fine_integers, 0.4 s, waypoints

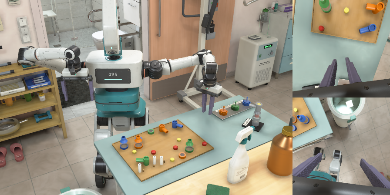R 320 -160 225, 0 0 -100, 1 -100 0, 128. L 280 533 124, 0 0 -100, -62 -79 0, 29. Base. Camera 1713 281 1030, -87 -5 -50, -5 100 -2
32042,-16031,22542,-31396,-145,-22,12800,28007,53254,12387,-29663,10238,48,2885,0,0,0

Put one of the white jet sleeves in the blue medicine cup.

32065,-16020,22552,-31390,-150,-11,12800,39556,43625,11417,-29046,11895,25,2885,-2,-3,1
